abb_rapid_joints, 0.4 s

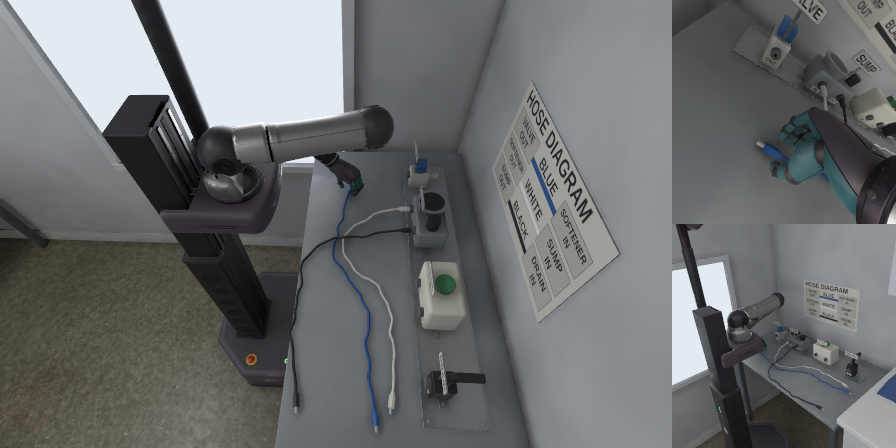R joints -13 89 50 111 53 -84 -26, 339 282 34, 0 1 -100, 96 -27 0, 36, tips 15 21 124, 21 71 126, 4 72 125, -12 72 122, -28 77 110. Torso joints 855. Base. Camera 364 -591 975, -6 60 -80, 100 5 -4
MoveAbsJ [-13.5,89.2,49.7,111.0,53.3,-84.5,-26.4], vmax, fine, tool0;
g_MoveTo 35.6;
Set_thumb [15.1,20.5,124.5];
Set_index [21.4,70.7,125.7];
Set_middle [4.3,71.6,125.2];
Set_ring [-12.0,71.6,121.5];
Set_little [-27.8,77.2,109.6];
Set_torso [855.0];
Set_base [0.0,0.0,0.0];

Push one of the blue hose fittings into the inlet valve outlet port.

MoveAbsJ [-14.4,91.5,47.7,108.7,51.4,-83.3,-25.6], vmax, fine, tool0;
g_MoveTo 21.2;
Set_thumb [15.1,27.8,124.5];
Set_index [21.4,61.1,125.7];
Set_middle [4.4,63.7,125.2];
Set_ring [-12.0,63.7,121.5];
Set_little [-27.3,72.3,109.6];
Set_base [-0.1,0.0,0.0];
